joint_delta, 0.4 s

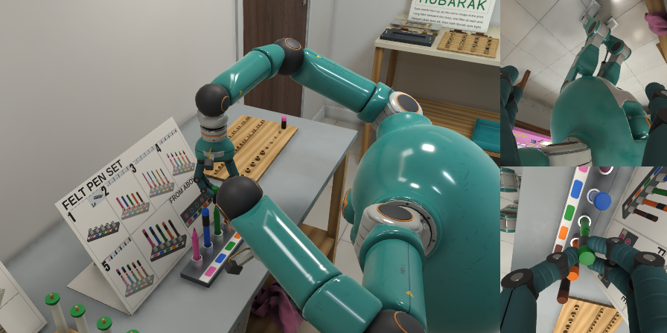R joints 141 35 -88 82 -64 87 -116, 481 60 185, 0 1 -100, 98 20 0, 5, tips 0 -12 144, 12 11 145, -12 10 145. L joints 122 120 -73 131 -39 104 -8, 248 320 210, -34 -24 -91, 60 -80 -1, 126, tips 0 75 145, 12 -74 147, -12 -74 147. Torso joints 374. Base. Camera 152 947 888, 22 -80 -56, -96 -27 0

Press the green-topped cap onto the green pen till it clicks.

R483497493513485483508495t500519491i500483492m500485494 B500500500
